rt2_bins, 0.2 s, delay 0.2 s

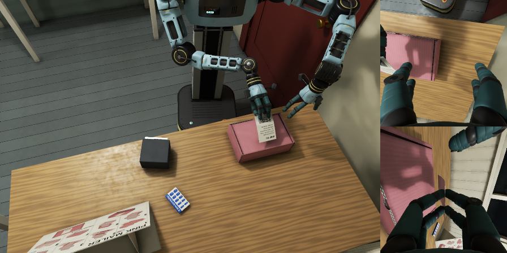R 530 164 170, 89 21 -40, 39 9 91, 0, tips 19 -3 130, 19 7 131, -19 7 130, -19 -4 130. L 507 322 185, 3 -8 -100, -34 94 -9, 112, tips 19 66 131, 19 -66 131, -19 -66 131, -19 66 131. Base. Camera 1132 -169 1140, -50 2 -87, 3 100 0

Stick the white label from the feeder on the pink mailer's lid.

0 123 127 118 125 138 127 255 128 128 128 128 128 128 128 128 128 128 128 128 132 124 125 129 129 125 0 128 128 128 128 128 128 128 128 128 128 128 128 128 128 128
